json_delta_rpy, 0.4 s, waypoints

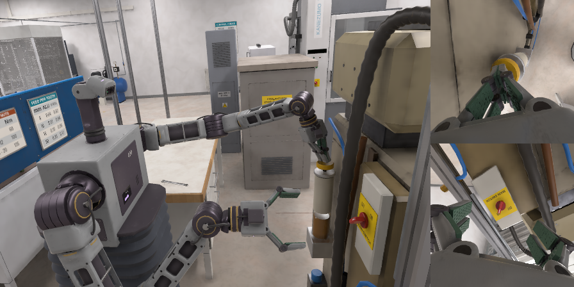R 644 -243 1291, 100 0 -1, 1 70 71, 112. L 808 188 1259, 38 -3 -92, -85 -41 -34, 0. Camera 520 -848 1729, -11 93 -36, 99 9 -8

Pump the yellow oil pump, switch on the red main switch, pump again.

{"right": {"position": {"x": 0.4, "y": -0.1, "z": -0.3}, "rotation": {"roll": -0.2, "pitch": 0.1, "yaw": 0.0}}, "left": {"position": {"x": -0.2, "y": 0.1, "z": -28.9}, "rotation": {"roll": -0.7, "pitch": 1.0, "yaw": -0.3}}}
